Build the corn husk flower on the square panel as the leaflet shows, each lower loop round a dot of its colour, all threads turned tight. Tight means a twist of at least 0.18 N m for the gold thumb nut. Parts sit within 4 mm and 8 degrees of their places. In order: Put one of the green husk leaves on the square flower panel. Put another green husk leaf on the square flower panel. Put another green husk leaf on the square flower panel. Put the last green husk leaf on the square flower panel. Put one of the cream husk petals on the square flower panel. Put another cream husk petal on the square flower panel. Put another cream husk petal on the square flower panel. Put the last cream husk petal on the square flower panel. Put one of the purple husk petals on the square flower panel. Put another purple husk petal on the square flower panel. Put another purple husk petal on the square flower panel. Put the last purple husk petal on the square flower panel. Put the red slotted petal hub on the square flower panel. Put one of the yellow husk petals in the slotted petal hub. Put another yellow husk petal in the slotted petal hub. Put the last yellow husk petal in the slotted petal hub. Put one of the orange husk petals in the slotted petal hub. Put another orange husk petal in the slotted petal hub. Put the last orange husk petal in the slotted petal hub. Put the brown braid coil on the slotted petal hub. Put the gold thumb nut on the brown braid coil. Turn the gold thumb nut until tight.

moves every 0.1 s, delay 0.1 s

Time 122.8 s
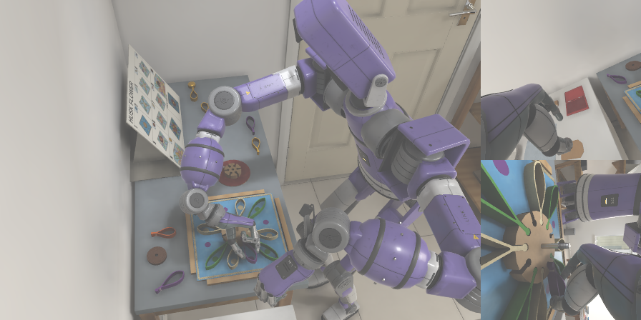C547 R504768409532571437590498543016t515526624i515567625m506545563r490543556e487700488 L517721356500600499590500544020t515478624i515429625m507457574r490460566e611684344

R501507499503500502500
R500506499
hold
hold
R500503501
R500502501499500500500
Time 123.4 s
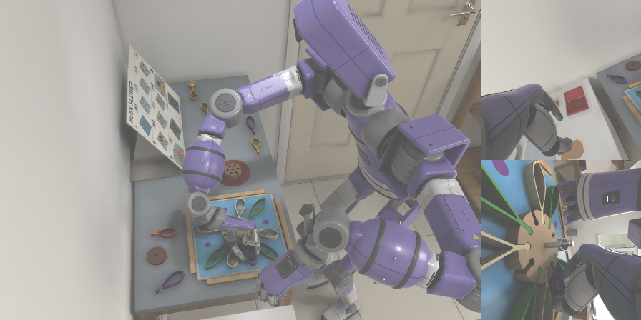C547 R505770409531574440590498543015t515526624i515567625m506545563r490543556e488700486 L517721356500600499590500544020t515478624i515429625m507457574r490460566e611684344

R500504501
R500505501498500500500
R500506501
hold
R500505501500500500500
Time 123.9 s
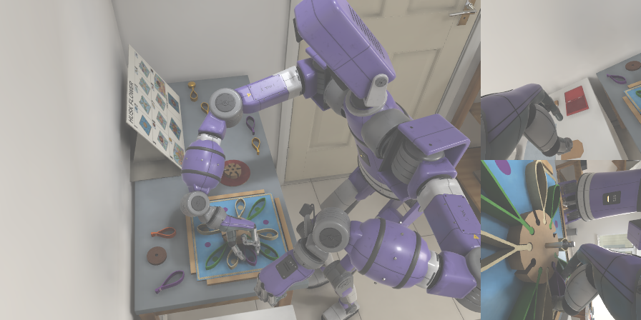C547 R504770409531572438590498543015t515526624i515567625m506545563r490543556e488701486 L517721356500600499590500544020t515478624i515429625m507457574r490460566e611684344

hold
Rt501506499i501494499
Rt500502500i500498500
Rt500499500i500501500
Rt500499500i500501500
Rt500498500i500502500
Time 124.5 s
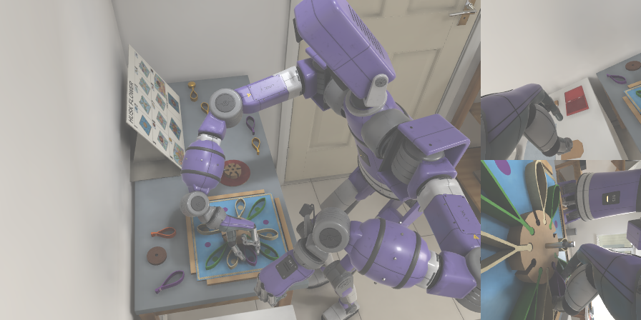C547 R504770409531572438590498543016t514525624i515568625m506545563r490543556e488701486 L517721356500600499590500544020t515478624i515429625m507457574r490460566e611684344

R500505500t500497500i500503500
R500505500t501496500
Ri500503500
Rt501495500
Rt502495501
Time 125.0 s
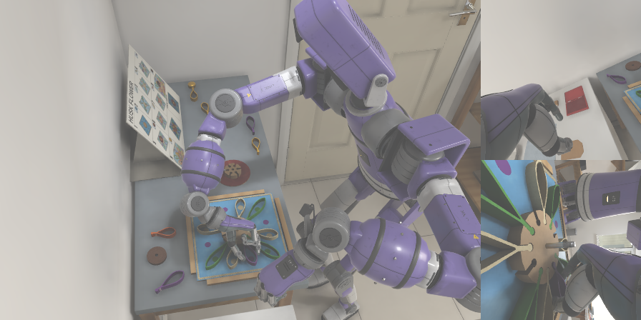C547 R505771409531572438590498543018t513525623i514570625m506545563r490543556e488701486 L517721356500600499590500544020t515478624i515429625m507457574r490460566e611684344

R500504500t502494501i500503500
R500501500
R499496500t503494501i501504500
R499489500
R500484501t502495500i500501500
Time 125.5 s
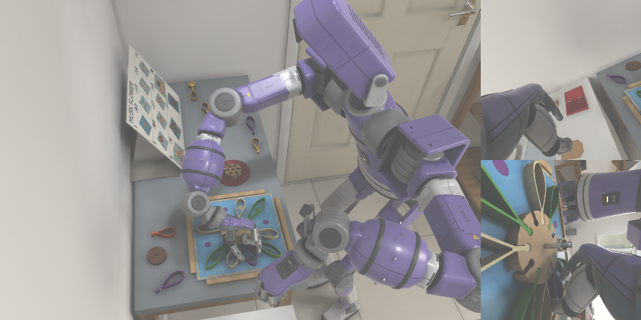C547 R505770409531572438590498543022t514522624i515572625m506545563r490543556e488700487 L517721356500600500590500544020t515478624i515429625m507457574r490460566e611684344

R500482508501500500500t500499500m500499502r500499502
R501483518502501501500t499502500m500498506r500499505
R501489535505502502500m500498507r500497507
R501494551507502503500m500499507r500498506e492476542
R501497560508503504500m500500506r500499505
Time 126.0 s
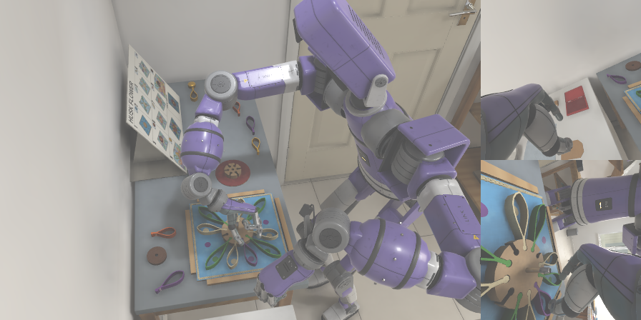C547 R505762420527576442591499541024t515520624i515573625m506543569r490541562e484692496 L517721356500600500590500544020t515478624i515429625m507457574r490460566e611684344

R502497562509503504500m500500502
R502497562510503503500t501500500m500500502
R501498560509503503500e506490548
R501498561509502503500m500501502e510497551
R502498562510502503500m500501501e515502555
